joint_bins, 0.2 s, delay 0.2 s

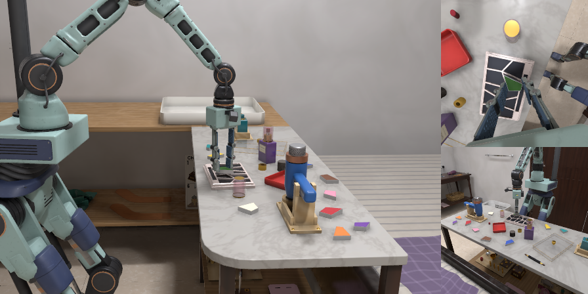R joints -28 44 -16 97 15 41 56, 529 147 64, 0 -1 -100, -78 -63 1, 38. Torso joints 377. Base. Camera 594 -1303 537, -5 96 -28, 100 5 2

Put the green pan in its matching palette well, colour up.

128 129 128 128 128 128 129 53 128 128 128 128
